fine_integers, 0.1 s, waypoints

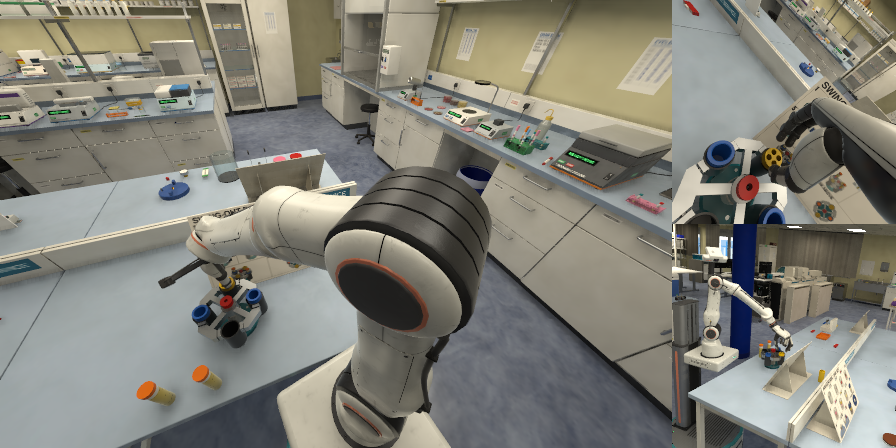R 533 221 169, 1 0 -100, 97 23 1, 47, tips 22 33 176, 34 101 178, 9 102 178, -14 59 82, -31 58 74. Base. Camera 13 116 759, 63 -37 -68, -50 -86 0
53256,22109,16867,19481,24579,91,4738,2181,3254,17627,3422,10059,17776,890,10185,17797,-1405,5912,8190,-3116,5788,7434,0,0,0

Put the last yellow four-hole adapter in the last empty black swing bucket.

53264,22102,21073,19418,24765,185,5293,2190,2957,17625,3422,10341,17763,888,10381,17791,-1407,5776,8877,-3014,5604,8117,41,-87,-3
